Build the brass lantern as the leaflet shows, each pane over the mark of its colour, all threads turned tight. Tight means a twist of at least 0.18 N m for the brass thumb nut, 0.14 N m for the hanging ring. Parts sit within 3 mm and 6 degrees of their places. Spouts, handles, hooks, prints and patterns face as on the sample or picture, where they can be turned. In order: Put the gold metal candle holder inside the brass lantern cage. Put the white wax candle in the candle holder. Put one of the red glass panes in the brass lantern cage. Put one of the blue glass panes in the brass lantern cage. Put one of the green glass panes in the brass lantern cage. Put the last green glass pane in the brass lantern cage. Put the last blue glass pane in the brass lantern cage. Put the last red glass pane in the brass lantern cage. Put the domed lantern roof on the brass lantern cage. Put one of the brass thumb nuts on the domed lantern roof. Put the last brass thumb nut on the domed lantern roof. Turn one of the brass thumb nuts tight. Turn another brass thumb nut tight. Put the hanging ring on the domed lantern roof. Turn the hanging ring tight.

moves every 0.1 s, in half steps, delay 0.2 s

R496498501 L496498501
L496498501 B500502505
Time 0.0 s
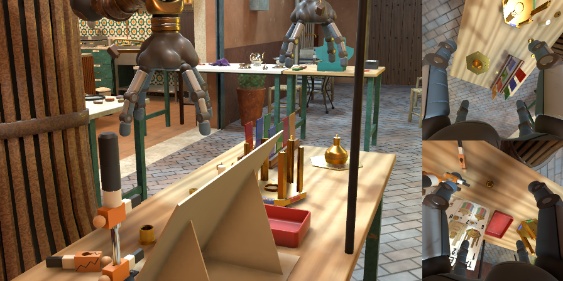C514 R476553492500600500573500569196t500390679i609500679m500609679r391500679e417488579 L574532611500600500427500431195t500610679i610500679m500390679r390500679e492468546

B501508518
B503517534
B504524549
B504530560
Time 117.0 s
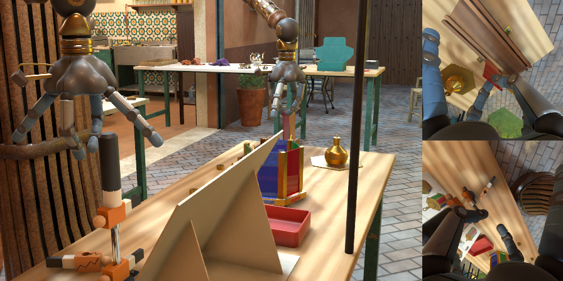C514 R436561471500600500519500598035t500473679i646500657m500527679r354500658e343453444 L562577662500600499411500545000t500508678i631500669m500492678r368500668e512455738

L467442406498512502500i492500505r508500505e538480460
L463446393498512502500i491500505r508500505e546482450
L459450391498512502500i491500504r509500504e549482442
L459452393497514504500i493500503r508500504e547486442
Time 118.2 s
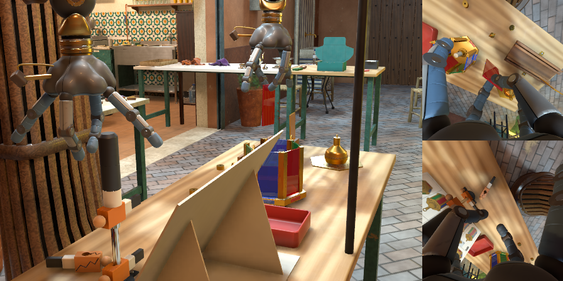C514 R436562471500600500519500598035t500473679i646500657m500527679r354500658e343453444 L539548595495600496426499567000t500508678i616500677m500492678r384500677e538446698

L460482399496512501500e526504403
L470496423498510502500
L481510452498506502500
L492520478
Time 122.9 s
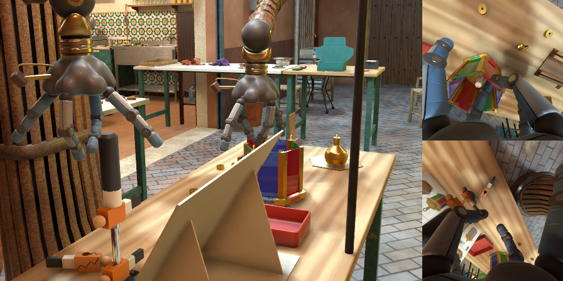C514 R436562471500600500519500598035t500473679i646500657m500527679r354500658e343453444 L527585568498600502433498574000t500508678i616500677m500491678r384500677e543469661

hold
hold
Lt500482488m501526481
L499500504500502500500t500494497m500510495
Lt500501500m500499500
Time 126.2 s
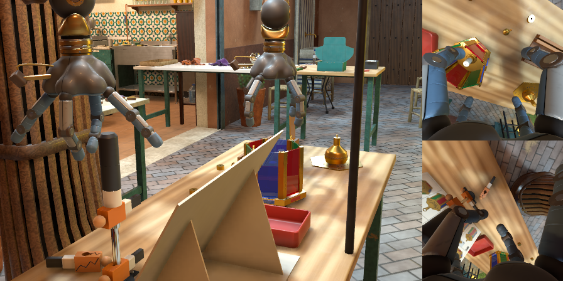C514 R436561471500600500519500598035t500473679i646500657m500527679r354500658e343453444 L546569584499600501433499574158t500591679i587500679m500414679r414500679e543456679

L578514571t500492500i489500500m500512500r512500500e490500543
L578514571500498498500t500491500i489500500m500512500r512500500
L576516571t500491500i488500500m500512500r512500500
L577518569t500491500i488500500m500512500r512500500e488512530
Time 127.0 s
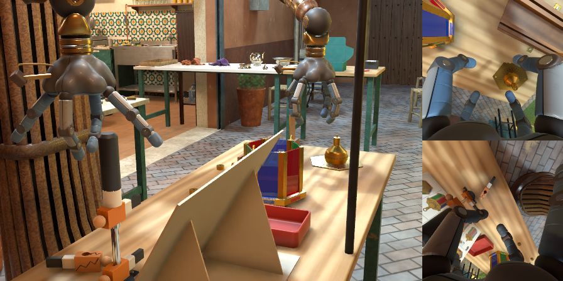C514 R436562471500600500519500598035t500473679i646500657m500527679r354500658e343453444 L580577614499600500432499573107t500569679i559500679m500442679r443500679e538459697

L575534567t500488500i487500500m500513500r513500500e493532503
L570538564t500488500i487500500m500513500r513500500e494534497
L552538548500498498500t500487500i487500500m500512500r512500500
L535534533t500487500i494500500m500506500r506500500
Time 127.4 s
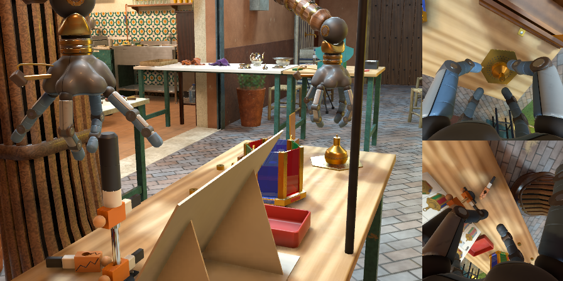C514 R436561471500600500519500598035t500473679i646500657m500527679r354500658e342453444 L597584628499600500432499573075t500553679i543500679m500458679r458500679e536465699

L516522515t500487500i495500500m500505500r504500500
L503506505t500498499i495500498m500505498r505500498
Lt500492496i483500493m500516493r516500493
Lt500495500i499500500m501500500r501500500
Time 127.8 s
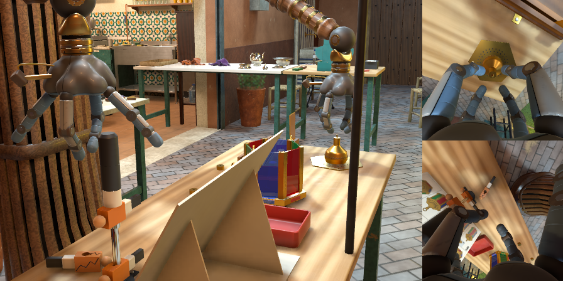C514 R436561471500600500519500598035t500473679i646500657m500527679r354500658e342453444 L602589633499600500431500573052t500539678i533500678m500468678r468500678e536469697

Lt500492498i492500497m500508497r508500497
Lt500486494i483500491m500517491r517500491
Lt500502501i505500502m500495502r495500502
Lt500506504i513500506m500487506r487500506
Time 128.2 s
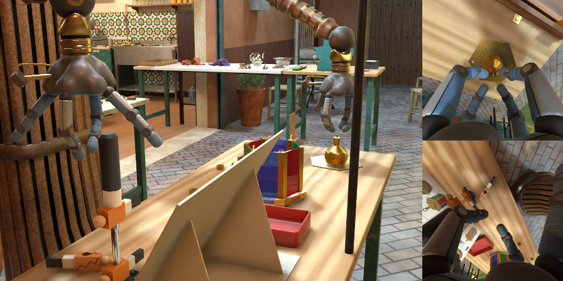C514 R436561471500600500519500598035t500473679i646500657m500527679r354500658e343453444 L602589633500600500431500572029t500528675i521500674m500479673r479500673e536469698

Lm500485507
Li506500502
Lr498500500
Lm500499500
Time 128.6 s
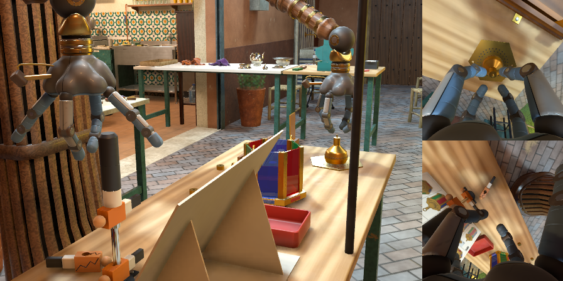C514 R436561471500600500519500598035t500473679i646500657m500527679r354500658e343453444 L602589633500600500431500572048t500534679i533500679m500467679r467500679e536469698

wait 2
L498514500t500494500i495500500m500505500r505500500
L500530502
L500540502t500494500i495500500m500506500r505500500
L500540502498500498500t500494500i494500500m500506500r505500500e502526480
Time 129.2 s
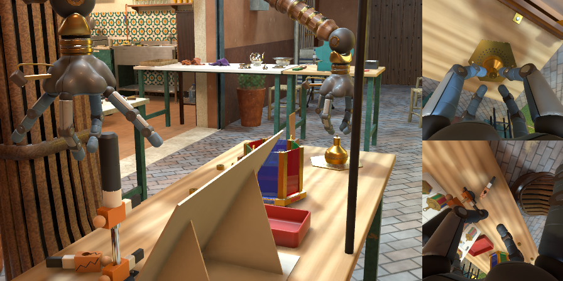C514 R436561471500600500519500598035t500473679i646500657m500527679r354500658e343453444 L602593633499600500431500572040t500530679i530500679m500470679r470500679e536472696

L498534500t500494500i495500500m500506500r505500500
L498520502t500494500i494500500m500506500r505500500
L498510502t500494500i494500500m500506500r505500500
L498502502t500494500i494500500m500506500r505500500
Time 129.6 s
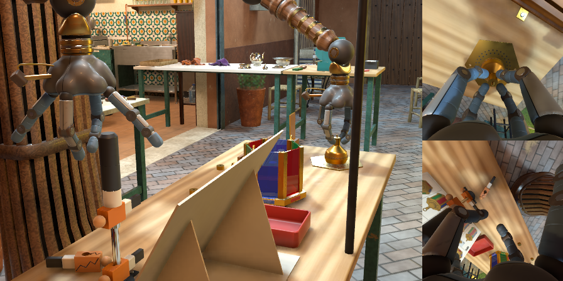C514 R436561471500600500519500598035t500473679i646500657m500527679r354500658e343453444 L602600633500600499431501573025t500521679i523500679m500477679r476500679e535476694

Lt500499500i494500500m500506500r505500500
Lt500500499i494500499m500507499r506500500
Lt500497498i498500498m500503498r502500499
Lt500488495i488500493m500513492r512500493
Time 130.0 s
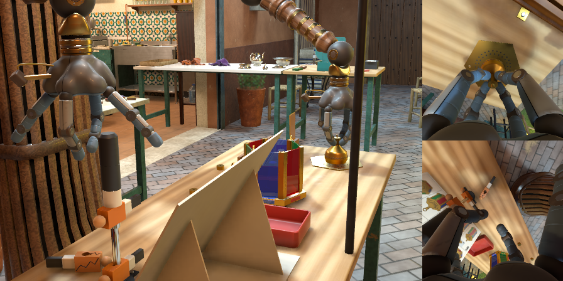C514 R436561471500600500519500598035t500473679i646500657m500527679r354500658e343453444 L602600633500600499431501572019t500520680i518500680m500482680r480500680e535476694

Lt500481490i477499485m500523485r523500485
Lt500477486i470500480m500531479r530500480
hold
hold
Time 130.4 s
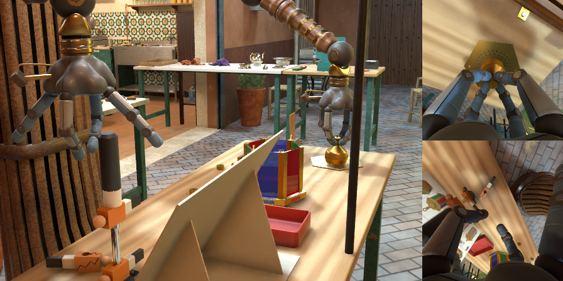C514 R436561471500600500519500598035t500473679i646500657m500527679r354500658e343453444 L602601633500600499431501573015t500517679i517500678m500482679r481500678e535476694

Lt500479487
Li472500481
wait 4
L500494502
hold
hold
hold
L498462502
L496428499500502500500
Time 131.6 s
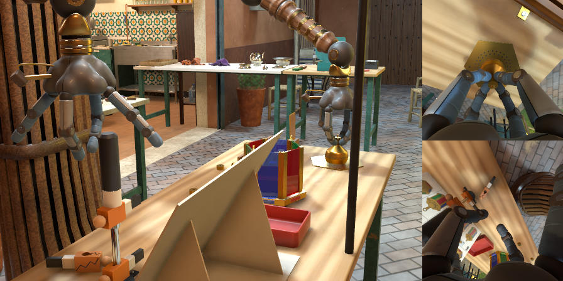C514 R436561471500600500519500598035t500473679i646500657m500527679r354500658e342453444 L602601633500600499431501572015t500517679i517500678m500482679r481500678e535476694

L489406492500508500500e509442516
L479400482500514500500e510436512
L471402468500518500500e509440506
L461410456500518502500e508448499
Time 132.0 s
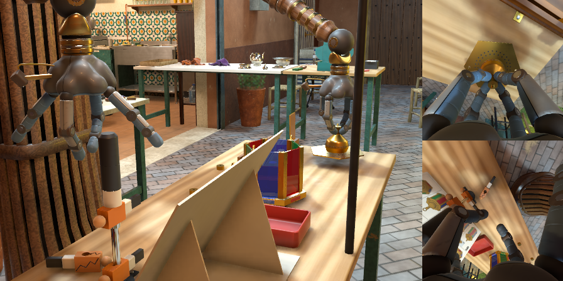C514 R436561471500600500519500598035t500473679i646500657m500527679r354500658e342453444 L600583631501600500435501576015t500517679i517500678m500482679r481500678e536464700

L453422445500518502500e510454490
L448430440500518500500e512458482
L443438433500518500500e513464474
L440444430500518502500e514472468
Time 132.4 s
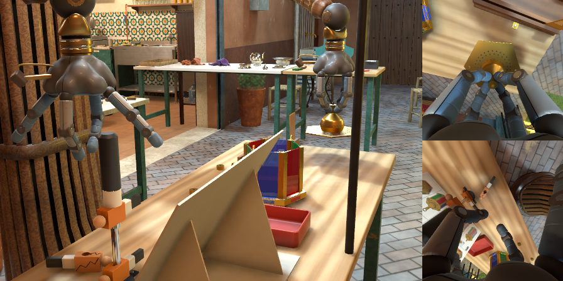C514 R436561471500600500519500598035t500473679i646500657m500527679r354500658e343453444 L592568621501600500445501583015t500517679i517500678m500482679r481500678e537453700

L438452429500516502500e512474468
L438454429500516502500i472501482r529502480e515476464
L436460427500518502500e514482456
L434468427500518500500e516490448
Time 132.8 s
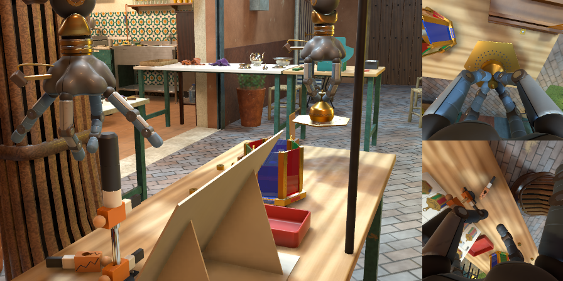C514 R436561471500600500519500598035t500473679i646500657m500527679r354500658e343453444 L578556604501600500457501590015t500517679i517500678m500482679r481500678e540446694

L435470423500518500500e514486448
Re507500497 L435472423500518502500e515492442
L433476424500518502500e514496437
L433480424498516500500e513494431
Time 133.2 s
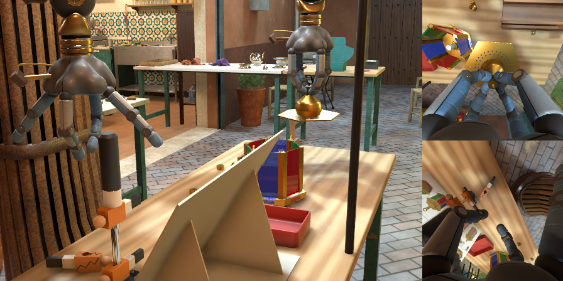C514 R436562471500600500519500598035t500473679i646500657m500527679r354500658e342454444 L564550587500600500470500595015t500517679i517500678m500482679r481500678e543443683

L431492424498516500500e511508429
L433492422500518500500e509506428
L433502424500518502500e507512420
L436512427498516502500e504522421
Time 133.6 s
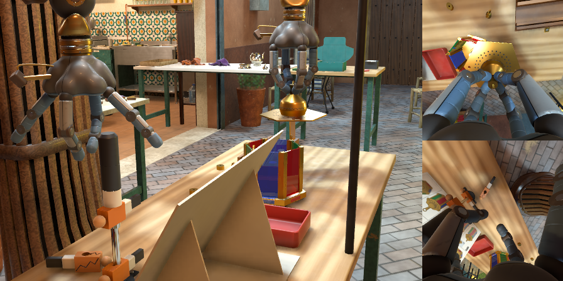C514 R436562471500600500519500598035t500473679i646500657m500527679r354500658e343453444 L549548569501600500483500599015t500517679i517500678m500482679r481500678e545442668

L453526447498514500500e503528440
L469536468498512500500e500526457
L486536489
L496522501
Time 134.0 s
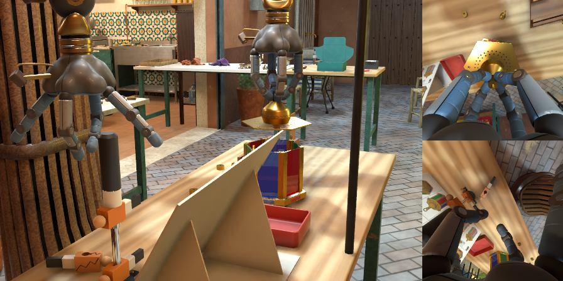C514 R436562471500600500519500598035t500473679i646500657m500527679r354500658e343453444 L539553557500600500493500600015t500517679i517500678m500482679r482500678e546447655

L501510506
L499500504
hold
L498496502
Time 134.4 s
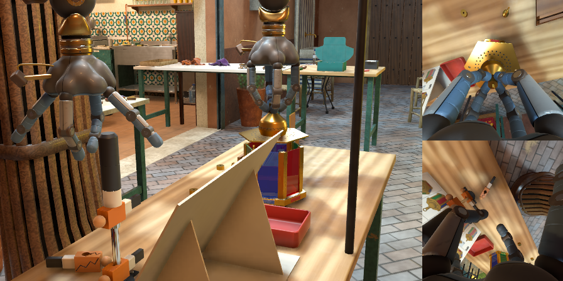C514 R436561471500600500519500598035t500473679i646500657m500527679r354500658e343453444 L538558556500600499494501600015t500517679i517500678m500482679r482500678e546449654

hold
hold
hold
hold
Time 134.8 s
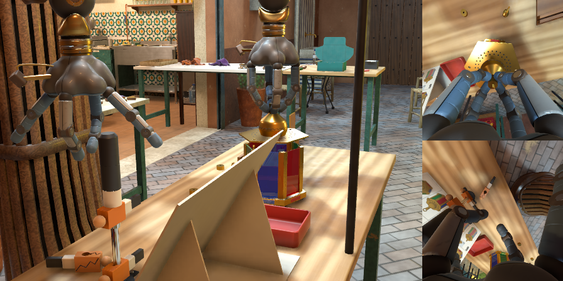C514 R436562471500600500519500598035t500473679i646500657m500527679r354500658e343453444 L538558556500600499494501600015t500517679i517500678m500482679r481500678e546450654

hold
L499498504
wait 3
L497498504500502500500
L499502504i473502482m501531479
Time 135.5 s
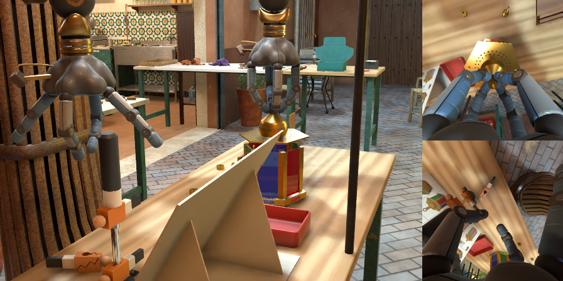C514 R436562471500600500519500598035t500473679i646500657m500527679r354500658e343453444 L538558556500600499494501600015t500517679i517500678m500482679r482500678e546450654

L499506504500504500500
L499508504500504500500
L499508504
L500508502500502500500
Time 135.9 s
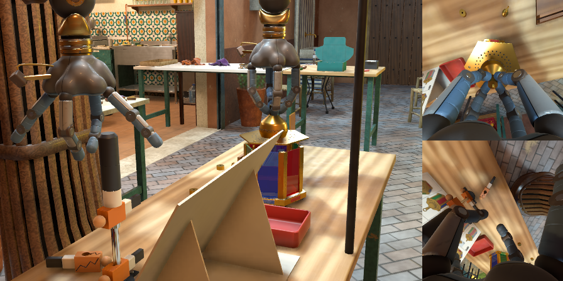C514 R436562471500600500519500598035t500473679i646500657m500527679r354500658e343453444 L538560556500600500497500600015t500518679i517500678m500483679r482500678e546451654

L500506502
L499506504
L499508504
L499508504
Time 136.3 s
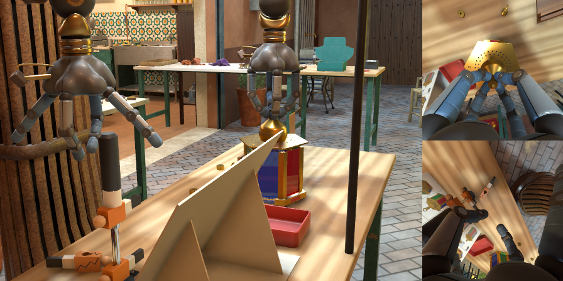C514 R436562471500600500519500598035t500473679i646500657m500527679r354500658e343453444 L539562556500600500498500600015t500518679i517500678m500483679r482500678e545453654

L500506502
L498504502
hold
L497500504
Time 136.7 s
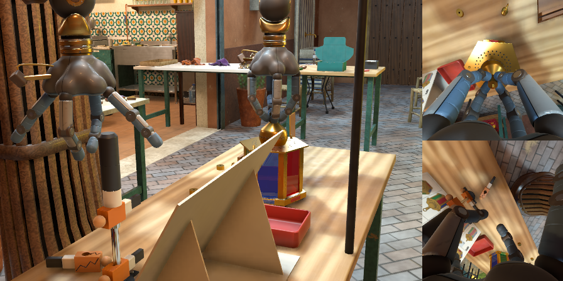C514 R436561471500600500519500598035t500473679i646500657m500527679r354500658e343453444 L539564556500600500498500600015t500518679i517500678m500483679r482500678e545454653

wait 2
Rt500494502i497500502m500506502r503500502
Rt500471508i488500510m500529507r512500510
Rt500445507i476500516m500558506r524500516
Rt500438500i470500517m500566499r530500517
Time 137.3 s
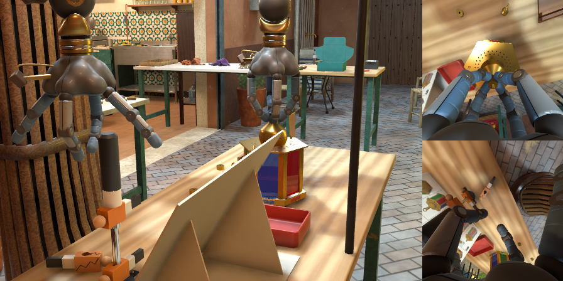C514 R436562471500600500519500598055t500462683i642500661m500536682r358500661e343453444 L538564556500600500498500600015t500518679i517500678m500483679r482500678e545454653

Rt500452493i476500512m500554492r524500512
Rt500472493
Rt500487496m500513496
hold
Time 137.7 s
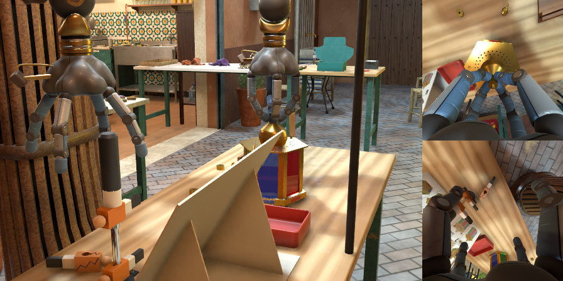C514 R436562471500600500519500598195t500393680i611500678m500607680r389500679e343453444 L538564556500600500498500600015t500518679i517500678m500483679r482500678e545454653

Rt500498499
L499496504
hold
hold
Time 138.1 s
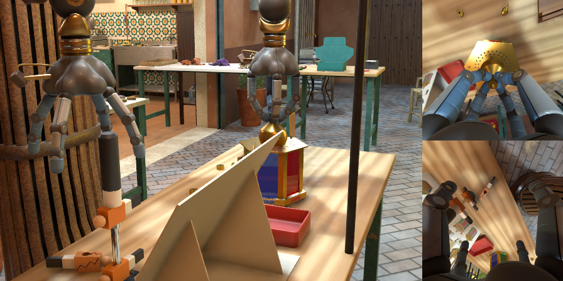C514 R436562471500600500519500598196t500390679i610500679m500610679r390500679e343453444 L539564557500600500498500600015t500518679i517500678m500483679r482500678e545454653

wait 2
Rt500506500i494500500m500494500r506500500 L500500502t500489494i486501492m501516491r516501491
Rt500512500i488500500m500489500r512500500 L500502502t500499500i499500500m500501500r501500500
Rt500511500i489500500m500489500r511500500 Lt500501500i501500500m500499500r499500500
Rt500508500i489500500m500490500r511500500 L499498504t500501500i501500500m500499500r499500500
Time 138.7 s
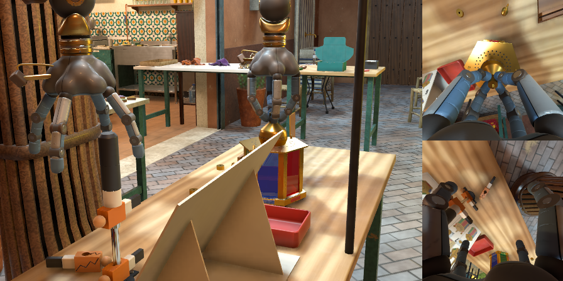C514 R436561471500600500519500598187t500397679i603500679m500603679r397500679e343453444 L539564557500600500498500600017t500519679i518500679m500482679r481500679e545454654

Rt500505500i489500500m500489500r511500500 L499472504t500502499i502500499m500498499r499500499
Rt500505500i489500500m500490500r511500500 L497440504t500502499i502500499m500498499r498500499
Rt500506500i489500500m500490500r511500500 L487420504t500508499i509500499m500491499r491500499e502454502
Rt500507500i489500500m500489500r511500500 L470422507500498500500t500510500i512500500m500489500r489500500
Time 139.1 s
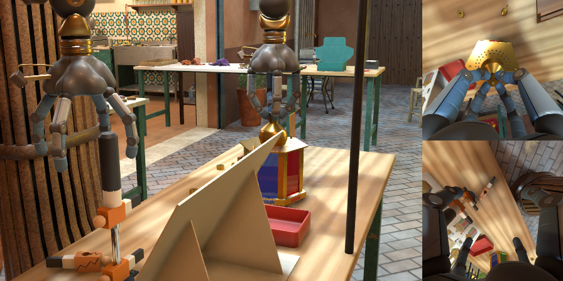C514 R436562471500600500519500598163t500406679i589500679m500589679r411500679e343453444 L539558557500600500498500600022t500521679i520500678m500480679r479500678e546451655

Rt500508500i489500500m500489500r511500500 L445458510i509500501r492500501
Rt500508500i489500500m500489500r511500500 L422498512e500496490
Rt500509500i488500500m500489500r511500500 L408536513e500516478
Rt500509500i488500500m500489500r511500500e502504498 L402560514e499538471
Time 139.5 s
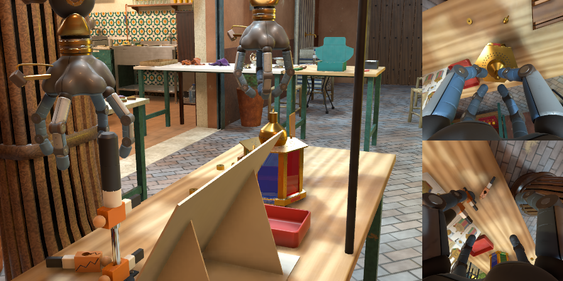C514 R436561471500600500519500598140t500416679i575500679m500576679r425500679e343453444 L528549558500600499497501600042t500531679i530500678m500469679r469500678e546444656

Rt500509500i488500500m500488500r512500500 L402578514500498500500e496556465
Rt500509500i488500500m500488500r512500500 L408582515e494560464
Rt500510500i488500500m500488500r512500500 L412590514e492570466
Rt500511500i487500500m500487500r513500500 L418594513500498502500e488576465
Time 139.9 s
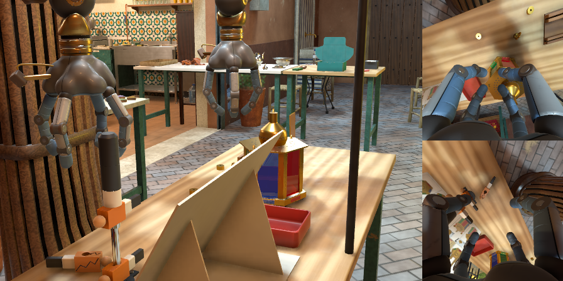C514 R436562471500600500519500598111t500430679i559500679m500560679r441500679e343453444 L505567561501600500496500600043t500531679i531500679m500469679r469500679e545454649

Rt500512500i487500500m500487500r513500500 L424598512
Rt500513500i487500500m500487500r513500500 L433600512
Rt500513499i487500499m500487499r513500499 L443604510e476582473
Rt500513499i487500499m500486499r513500499 L454602508500498500500e475574473
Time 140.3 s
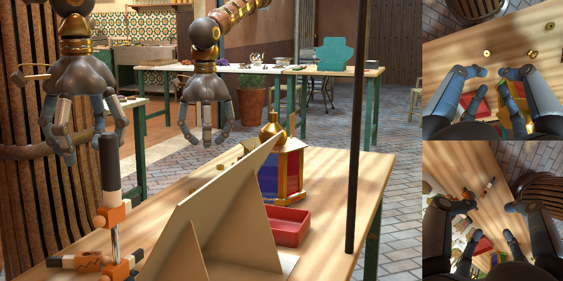C514 R436562471500600500519500598080t500446679i543500679m500545679r456500679e343453444 L489589563500600500495500600043t500531679i531500679m500469679r469500679e542472642

Rt500513500i489500500m500487500r512500500 L472584507e477560481
Rt500512500i495500500m500495500r505500500 L487560506e483542491
Rt500512500i496500500m500495500r504500500 L495530503
Rt500502500i496500499m500496499r504500499 L498508502498500500500
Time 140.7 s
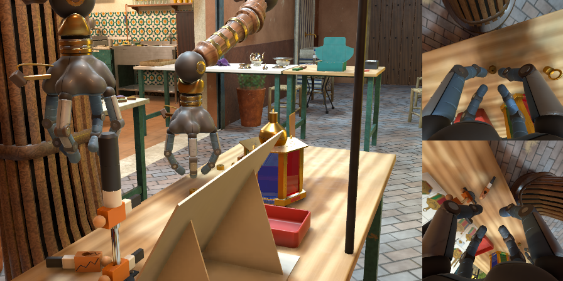C514 R436562471500600500519500598051t500462679i532500679m500532679r468500679e343453444 L484606564500600501494499600043t500531679i531500679m500469679r469500679e537485638

Rt500507496i485500494m500485494r515500494
Rt500504500i499500500m500499500r501500500
Rt500506499i495500498m500494498r505500498
Rt500511496i487500493m500486493r513500493
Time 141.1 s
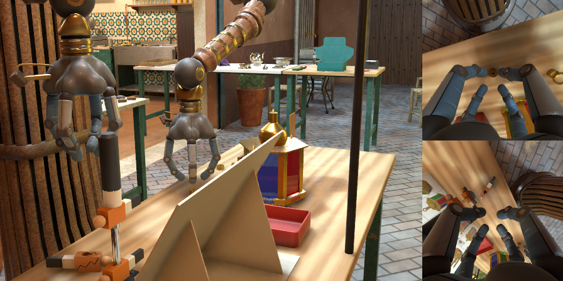C514 R436562471500600500519500598036t500469678i524500677m500525677r475500677e343453444 L484606564500600500494500600043t500531679i531500679m500469679r469500679e537486638

Rt500500501i505500502m500505502r495500502
hold
hold
hold
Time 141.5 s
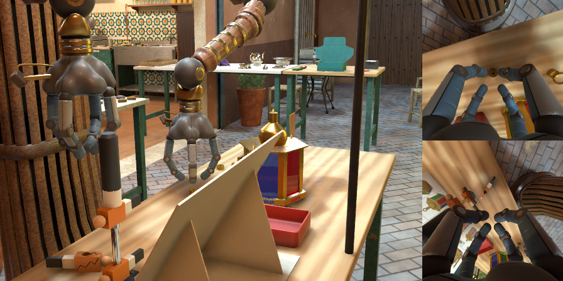C514 R436562471500600500519500598034t500472678i525500677m500525677r475500677e343453444 L484606563500600500494500600043t500531679i531500679m500469679r469500679e537486638

L500500502
hold
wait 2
L500522502t500495500i496500500m500505500r505500500
L502546502
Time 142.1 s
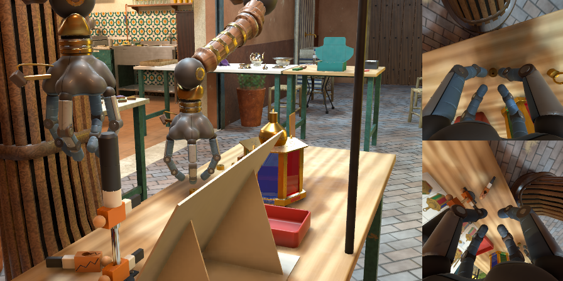C514 R436562471500600500519500598040t500470679i529500679m500529679r470500679e343453444 L484606563500600500494500600043t500531679i531500679m500469679r469500679e537486638

L502548502t500495500i495500500m500505500r505500500
L502534502t500495500i495500500m500505500r505500500e491518492
L500518502t500495500i495500500m500505500r505500500e495508493
Lt500495500i495500500m500505500r505500500
